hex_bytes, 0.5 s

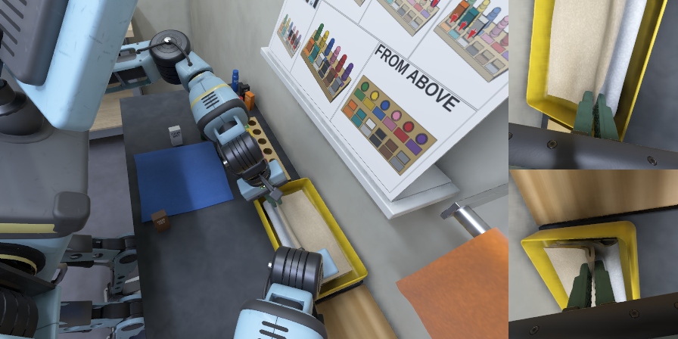R 183 590 198, 39 88 29, -83 47 -30, 7. L 110 588 386, 48 88 2, -83 46 -31, 5. Base. Camera 1440, 7 77 64, 100 -9 0

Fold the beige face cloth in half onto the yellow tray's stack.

80686F81078880780DEDF7FD86E81378D7F47F4F92800800800
